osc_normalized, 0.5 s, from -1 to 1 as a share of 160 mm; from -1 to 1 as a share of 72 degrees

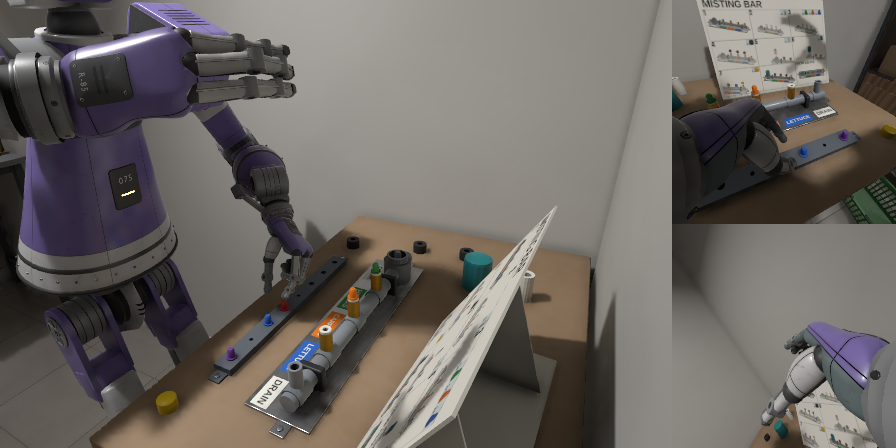R 415 -106 1316, 4 97 -24, 95 4 30, 96, tips 15 -12 123, 21 106 124, 4 106 125, -13 107 122. L 265 104 913, -5 -53 -85, -100 10 -1, 16, tips 15 -25 124, 15 -69 125, 7 -43 74, -10 -40 66. Base. Camera 712 -427 1356, -46 78 -42, 87 49 -4

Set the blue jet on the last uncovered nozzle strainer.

[0.000, 0.000, 0.000, 0.000, 0.000, 0.000, -1.00, 0.000, 0.000, 0.000, 0.000, 0.000, 0.000, 0.000, 0.000, 0.000, 0.000, 0.000, 0.000, 0.029, -0.115, -0.090, 0.000, 0.000, 0.000, 0.67, 0.000, 0.000, 0.000, 0.000, 0.000, 0.000, 0.000, 0.000, 0.000, 0.000, 0.000, 0.000, 0.000, 0.000, 0.000]
